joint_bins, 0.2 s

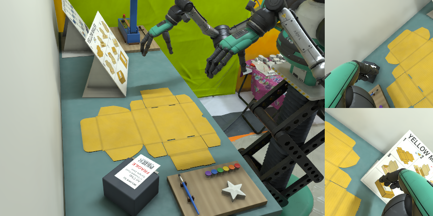R joints 45 29 -18 103 28 -96 22, 572 -230 202, 0 0 -100, 100 0 0, 96, tips 15 -12 123, 21 106 124, 4 106 125, -13 107 122, -28 104 102. L joints 69 50 -42 128 58 -105 57, 444 158 302, 0 0 -100, -100 0 0, 96, tips 15 12 123, 21 -106 124, 4 -106 125, -12 -107 122, -28 -104 102. Torso joints 284. Base. Camera 829 881 689, -21 -80 -56, -97 22 4

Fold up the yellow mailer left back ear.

128 128 128 129 128 128 128 255 128 128 128 128 128 128 128 128 128 128 128 128 128 128 128 128 128 128 129 128 128 128 255 128 128 128 128 128 128 128 128 128 128 128 128 128 128 128 128 141 103 138
